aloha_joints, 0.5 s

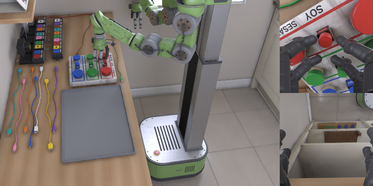R joints 73 -32 81 61 125 141 -38, 188 -543 16, 0 0 -100, 0 100 0, 126, tips 18 -74 147, 18 74 147, -18 74 147, -18 -74 147. L joints -32 -2 74 39 58 -145 -28, 472 -49 65, -1 0 -100, 47 88 0, 30, tips 19 23 147, 18 -23 146, -18 -15 145, -18 16 144. Torso joints 721. Base. Camera 551 1483 1157, -15 -74 -66, -98 17 3
[-0.560, -0.034, 1.293, 0.678, 1.008, -2.530, -0.496, 0.24, 0.019, 0.023, 0.147, 0.018, -0.023, 0.146, -0.018, -0.015, 0.145, -0.018, 0.016, 0.144, 1.271, -0.557, 1.405, 1.063, 2.185, 2.463, -0.656, 1.00, 0.018, -0.074, 0.147, 0.018, 0.074, 0.147, -0.018, 0.074, 0.147, -0.018, -0.074, 0.147, 0.721, 0.000, 0.000, 0.000]

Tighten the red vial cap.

[-0.560, -0.033, 1.308, 0.668, 1.017, -2.541, -0.487, 0.30, 0.019, 0.027, 0.147, 0.018, -0.027, 0.146, -0.018, -0.026, 0.146, -0.018, 0.027, 0.146, 1.271, -0.557, 1.405, 1.063, 2.186, 2.462, -0.656, 1.00, 0.018, -0.074, 0.147, 0.018, 0.074, 0.147, -0.018, 0.074, 0.147, -0.018, -0.074, 0.147, 0.721, 0.000, 0.000, 0.000]
